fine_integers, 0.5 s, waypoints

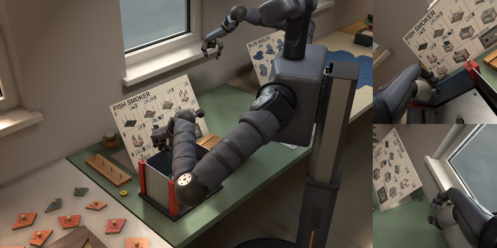R 440 -380 332, 0 0 -100, 98 17 0, 22, tips 15 28 125, 24 65 125, 6 66 126, -10 40 66, -22 39 60. L 456 141 155, 5 -3 -100, -92 39 -6, 0, tips 16 -40 124, 24 -53 125, 6 -54 125, -10 -43 56, -22 -41 51. Base. Camera -74 1307 1062, 30 -79 -53, -94 -35 -1
43959,-38013,33172,20152,24036,23,2203,1498,2837,12460,2366,6518,12550,586,6562,12553,-1001,3969,6624,-2154,3915,5967,45565,14107,15489,-17108,25969,-803,0,1559,-3955,12394,2377,-5280,12501,643,-5354,12458,-1006,-4306,5597,-2181,-4149,5091,0,0,0

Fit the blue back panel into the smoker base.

43934,-38018,33181,20140,24021,53,2207,1515,2841,12462,2369,6602,12566,583,6542,12548,-1002,3972,6637,-2108,3928,5883,45544,14101,15583,-17114,25940,-836,1714,1530,-2815,12416,2374,-6486,12499,659,-6567,12470,-1006,-4106,5897,-2181,-4149,5391,8,-1,0
